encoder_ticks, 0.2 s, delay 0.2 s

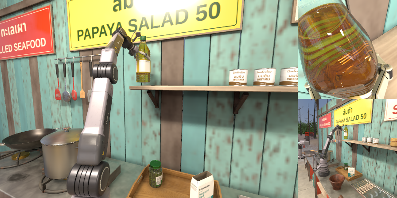R joints -62 20 28 -34 81 28, 321 361 782, 80 32 -50, 38 -93 1, 77. Camera 17 -415 630, 40 91 -11, 92 -40 0
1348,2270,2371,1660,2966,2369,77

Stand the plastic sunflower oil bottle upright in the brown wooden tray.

1371,2161,2512,1700,2914,2352,72
